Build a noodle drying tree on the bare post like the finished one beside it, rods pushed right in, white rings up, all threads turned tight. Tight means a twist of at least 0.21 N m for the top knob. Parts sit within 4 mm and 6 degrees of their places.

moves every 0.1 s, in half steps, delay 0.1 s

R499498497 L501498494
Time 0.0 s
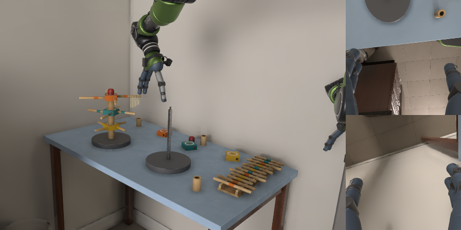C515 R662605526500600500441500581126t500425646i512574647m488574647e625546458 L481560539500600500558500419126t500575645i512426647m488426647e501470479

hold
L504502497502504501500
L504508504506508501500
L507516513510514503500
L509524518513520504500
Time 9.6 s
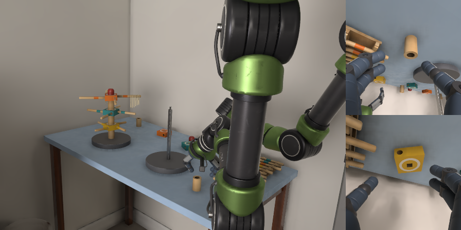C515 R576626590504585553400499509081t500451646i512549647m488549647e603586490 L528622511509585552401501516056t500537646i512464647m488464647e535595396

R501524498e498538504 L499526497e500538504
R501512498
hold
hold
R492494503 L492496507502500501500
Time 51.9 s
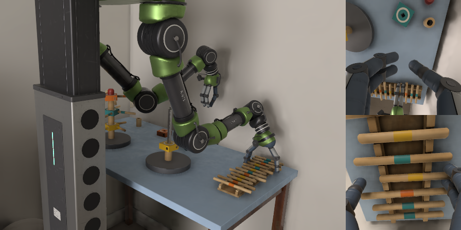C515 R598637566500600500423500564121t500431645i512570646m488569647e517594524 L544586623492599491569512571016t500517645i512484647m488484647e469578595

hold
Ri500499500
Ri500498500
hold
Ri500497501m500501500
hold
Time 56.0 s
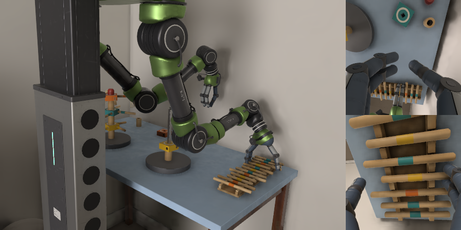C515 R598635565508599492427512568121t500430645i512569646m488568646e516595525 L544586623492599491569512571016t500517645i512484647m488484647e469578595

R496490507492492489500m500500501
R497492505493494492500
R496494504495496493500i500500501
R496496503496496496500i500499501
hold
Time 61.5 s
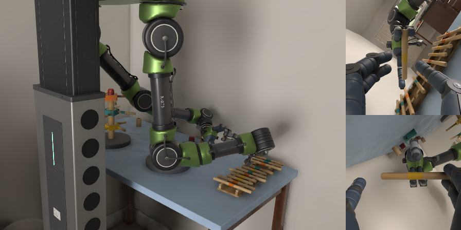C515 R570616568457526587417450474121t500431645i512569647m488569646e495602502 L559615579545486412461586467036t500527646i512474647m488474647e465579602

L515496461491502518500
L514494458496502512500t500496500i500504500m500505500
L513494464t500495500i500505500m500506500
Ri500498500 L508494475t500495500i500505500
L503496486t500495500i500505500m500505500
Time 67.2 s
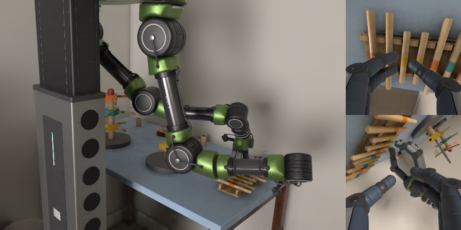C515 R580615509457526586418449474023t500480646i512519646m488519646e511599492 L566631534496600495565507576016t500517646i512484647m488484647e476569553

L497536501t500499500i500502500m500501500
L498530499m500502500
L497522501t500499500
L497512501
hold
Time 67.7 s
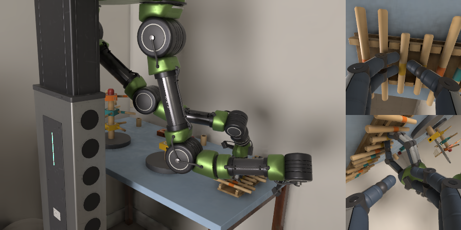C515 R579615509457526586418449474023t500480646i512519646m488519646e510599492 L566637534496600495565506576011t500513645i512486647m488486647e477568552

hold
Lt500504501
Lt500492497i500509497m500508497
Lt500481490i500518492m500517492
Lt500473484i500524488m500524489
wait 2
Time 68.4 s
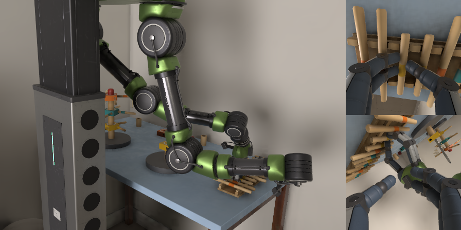C515 R580615509457526586418449474023t500480646i512519646m488519646e511599492 L567638534496600495565506576006t500510643i512488646m488488646e477568552

Lt500476486m500522489
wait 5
Rt500497501i500503501m500503501
Rt500484504i500516504m500516504
Rt500469505i500529505m500529505
Rt500459501i500539503m500539503
Rt500463497i500539497m500539497
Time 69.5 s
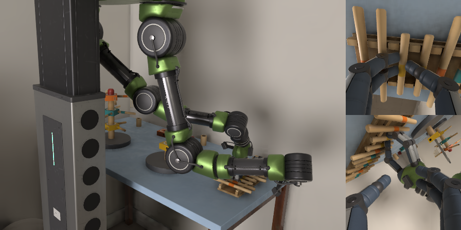C515 R580615509457526586418449474050t500465650i512533650m488533650e511599492 L567638534496600495565506576005t500510643i512488646m488488646e477568552

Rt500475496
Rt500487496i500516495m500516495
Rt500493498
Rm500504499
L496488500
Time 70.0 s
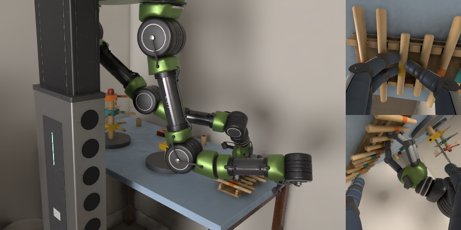C515 R580615509457526586418449474126t500427646i512572647m488572647e511599492 L567638534496600495565506576005t500510643i512488646m488488646e477568552

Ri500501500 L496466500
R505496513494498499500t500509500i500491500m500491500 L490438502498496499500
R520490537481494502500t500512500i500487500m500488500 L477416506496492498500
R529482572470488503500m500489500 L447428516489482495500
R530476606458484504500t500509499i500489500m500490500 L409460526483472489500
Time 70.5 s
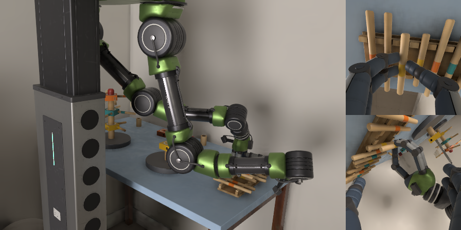C515 R581614511455529585418448475117t500432647i512565647m488566647e512599492 L565630534496600494563507577005t500510643i512488646m488488646e474571553

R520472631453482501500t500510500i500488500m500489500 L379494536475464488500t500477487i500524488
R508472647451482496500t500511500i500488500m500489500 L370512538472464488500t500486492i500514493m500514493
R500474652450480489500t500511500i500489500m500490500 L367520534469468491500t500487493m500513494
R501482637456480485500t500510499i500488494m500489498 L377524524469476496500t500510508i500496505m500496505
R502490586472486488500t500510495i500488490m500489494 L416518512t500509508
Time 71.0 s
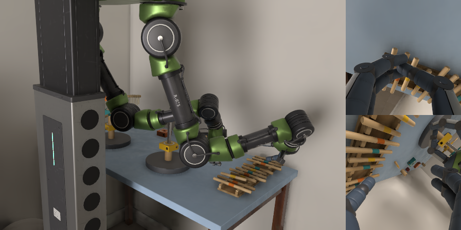C515 R585610538445555563421441483085t500447646i512549647m488551647e520597501 L543626540508597478545516588000t500499638i512498642m488498642e450591563

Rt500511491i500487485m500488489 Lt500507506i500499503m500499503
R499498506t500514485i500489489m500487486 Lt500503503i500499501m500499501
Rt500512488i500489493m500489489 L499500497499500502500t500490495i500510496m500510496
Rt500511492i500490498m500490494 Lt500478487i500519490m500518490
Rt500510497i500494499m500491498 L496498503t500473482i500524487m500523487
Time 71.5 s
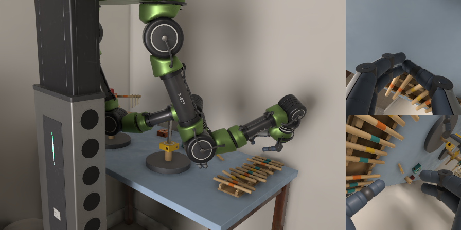C515 R586609549445565552419443485047t500466633i512529631m488531633e523595506 L533629541510595469540524588000t500505645i512496646m488495646e440596567

Rt500506499i500495500m500494499 Lt500481488i500517491m500517491
Rt500505500i500495500m500495500 Lt500488493i500511494m500511494
Rt500503500i500499500m500498500 Lt500496498i500505498m500505498
Rt500506497i500496498m500496498 Lt500502500i500500499m500501500
R497498501t500503500i500499500m500497500 L497496501t500504502i500498501m500498501
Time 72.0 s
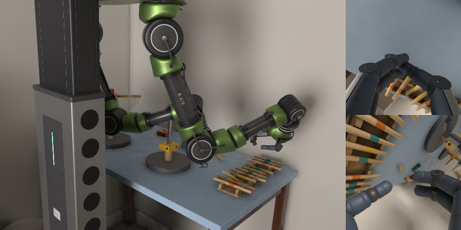C515 R586609549445565553419443485028t500476630i512521631m488522631e523595506 L533629542510595469540525588000t500501642i512499645m488499645e440596567

R496494504498498499500t500506497i500495498m500495498 L493478510501502498500t500507502i500495501m500495501
R492490507496498498500t500500501i500500501m500499501 L488454521500506496500t500512502i500489502m500489502
R489486513493496496500 L481422533501510494500t500515502i500485501m500485501
R483482521491494496500 L480396541502516492500m500488501
R479480534488490492500 L480374539505518489500m500493500
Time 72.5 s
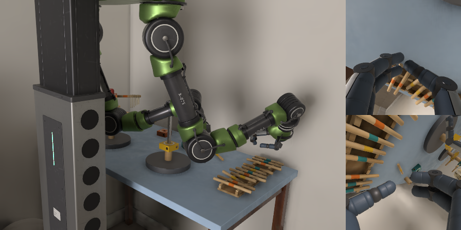C515 R585608550445566551419443486021t500480629i512519630m488519630e523595507 L531622545511594469543524587006t500513644i512490647m488489647e440596568

R473478545485490490500 L480360537507520486500
R469480567479488488500 L469356531512522481500i500499500
R464480585475488483500 L452362534515524478500m500501500
R461484606470488480500 L426384546521522477500t500499500m500501500
R457486617467488477500 L408412559527518478500t500499501i500501500
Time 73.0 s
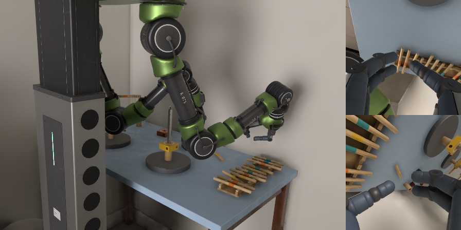C515 R580605561447576537416448486023t500479629i512519631m488519631e523595513 L526593553518595473558512580019t500518645i512483647m488483647e443595569

R448488626465486471500 L427444575534508486500
R439492624465484467500 L463468589539498497500
R433500603472482466500 L502470604546494507500
R435510577478482467500 L518462612550494516500
R444522555486484471500 L495452614550498520500
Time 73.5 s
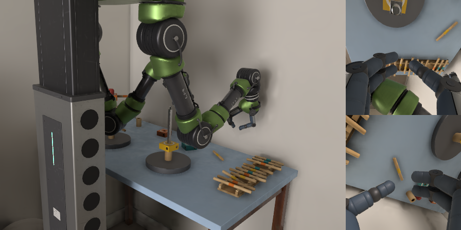C515 R569603586462592510408464488023t500479629i512519631m488519631e520592530 L515579571525597496563487577017t500517646i512484647m488484647e439596570

R451532545491484473500 L455454609547502521500
R459546542494486472500 L414482596532500520500
R466558541496486471500 L393520581517496520500
R475566537500488473500 L389564552497490519500
R484570532501490476500 L399594524483486516500
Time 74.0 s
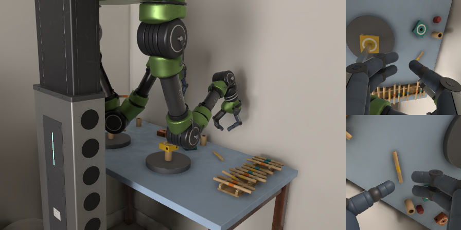C515 R560612597483599499404483479023t500479629i512519631m488519631e509595531 L505574594510597524565475572017t500517646i512484647m488484647e440596573

R490570524504490479500 L416616494471484510500
R493564519504492484500 L429624472462484505500
R495556511504494488500 L443622454456484503500
R495548506502496492500 L457610443453484499500
R496538503 L469590445459486497500
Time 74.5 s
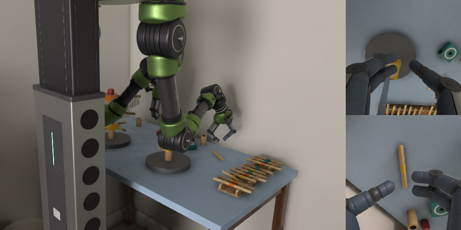C515 R558626603498600499404497472023t500479629i512519631m488519631e503597526 L486598593501600503558497581017t500517646i512484647m488484647e413602577

R497526501502498496500 L479566452466488497500
R498514499 L489538468479494498500
L495516484
hold
hold
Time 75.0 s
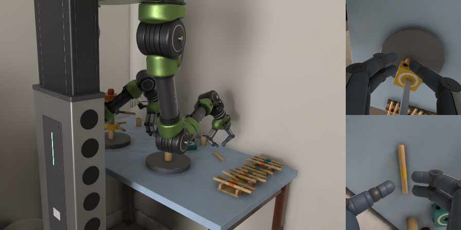C515 R558632603500600500404500471023t500479629i512519631m488519631e501598524 L482612584502598481552515584017t500517646i512484647m488484647e399601576

hold
hold
hold
L501500498
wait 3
R500508500
R500516500
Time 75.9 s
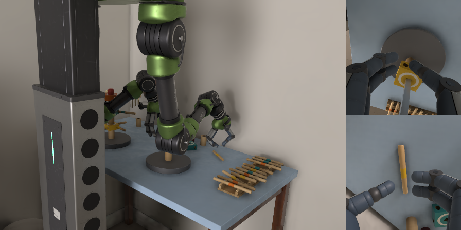C515 R558632603500600500404500471023t500479629i512519631m488519631e501598524 L482612583502598481552515584017t500517646i512484647m488484647e399601576

R500524500
R499528497
R499530497
R498530499
R498530499
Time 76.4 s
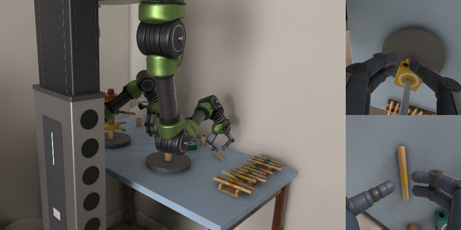C515 R558638603500600500404500471023t500479629i512519631m488519631e501598523 L482612583502598481552515584017t500517646i512484647m488484647e399601576

R500528500
R498530499
R499528497
R499524497
R499516497
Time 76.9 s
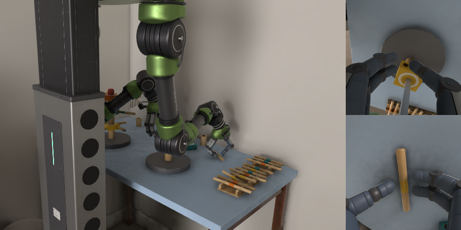C515 R558645603500600500404500471023t500479629i512519631m488519631e500599523 L482612583502598481552515584017t500517646i512484647m488484647e399601576

R500508500
hold
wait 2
Rt500504501i500495500m500495500
hold
Rt500504501i500495500m500495500
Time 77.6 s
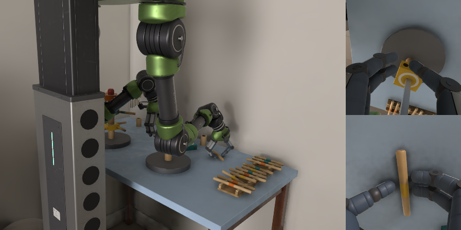C515 R558646603500600500404500471021t500480629i512519631m488518631e500599522 L482612583502598481552515584017t500517646i512484647m488484647e399601576

Rt500505500i500495500m500495500
Rt500505500i500495500m500495500
Rt500505500i500495500m500495500
Rt500499500i500498500m500499500
Rt500501499i500499499m500499499
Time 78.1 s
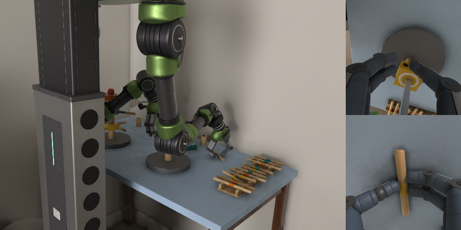C515 R558646604500600500404500471008t500487629i512512631m488512631e500599522 L482612583502598481552515584017t500517646i512484647m488484647e399601576

Rt500503498i500498498m500498498
hold
R498498499
R498492499m500498499
R498486499
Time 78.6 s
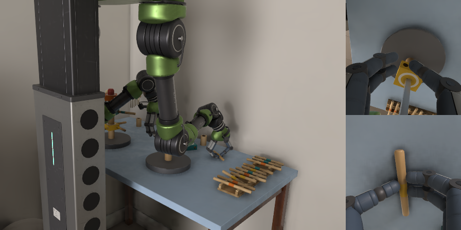C515 R558646603500600500404500471007t500487629i512511630m488511630e500599522 L482612584502598481552515584017t500517646i512484647m488484647e399601576

R498482499
R498480499
R498480499
R499480497
R501482498
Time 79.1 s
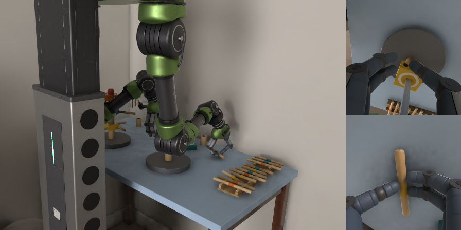C515 R558643603500600500404500471007t500487629i512512630m488511630e500599523 L482612583502598481552515584017t500517646i512484647m488484647e399601576

R500484500
hold
hold
hold
R502494496508508502500
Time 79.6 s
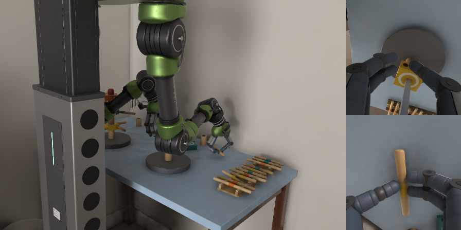C515 R558640603500600500404500471007t500487629i512512630m488511630e501598523 L482612583502598481552515584017t500517646i512484647m488484647e399601576

R504492496519516503500
R507488495534526503500
R510484494546532503500
R513480493553538502500
R513480491557542502500
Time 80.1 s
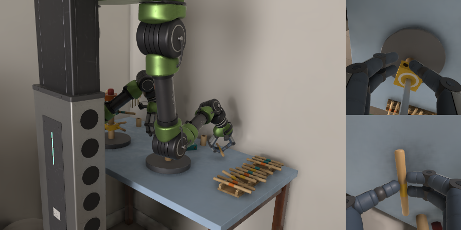C515 R559638603500598521401503487007t500487629i512512630m488511630e499600518 L482612583502598481552515584017t500517646i512484647m488484647e399601576

R515480492559546503500
R515480492558546504500
R515480492558546504500
R516480490560546505500
R518478491561546508500
